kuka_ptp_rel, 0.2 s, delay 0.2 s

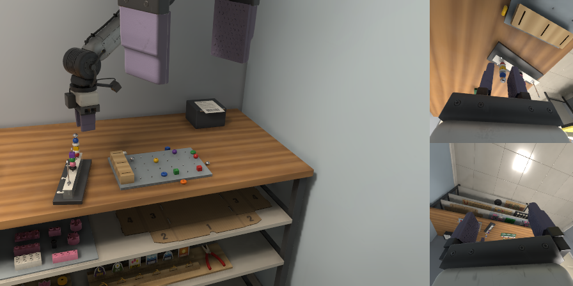R joints 76 21 -70 72 -107 99 -133, 632 -125 528, 0 0 -100, 0 -100 0, 94. L joints -24 51 -76 113 -15 -60 -18, -60 241 133, 0 0 -100, 96 -29 0, 28. Torso joints 655. Base. Camera 855 -385 610, -54 73 -43, 78 62 8

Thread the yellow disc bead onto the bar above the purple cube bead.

L: PTP_REL {A1 -1.58, A2 0.26, A3 2.46, A4 -1.06, A5 0.38, A6 1.95, A7 6.26}
